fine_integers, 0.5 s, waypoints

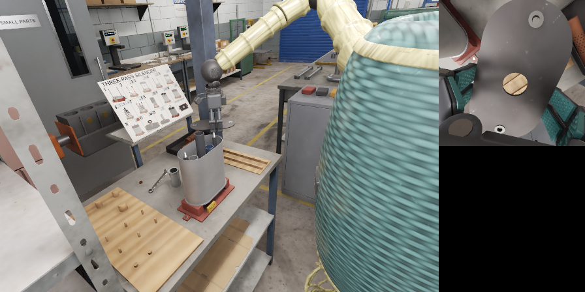R 593 -450 205, 0 0 -100, 36 -93 0, 105. Base. Camera 240 414 627, 32 -81 -49, -94 -33 -7
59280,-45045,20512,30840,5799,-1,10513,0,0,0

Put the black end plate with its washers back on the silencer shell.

57381,-33283,29667,27896,14470,8,9540,4,2,3
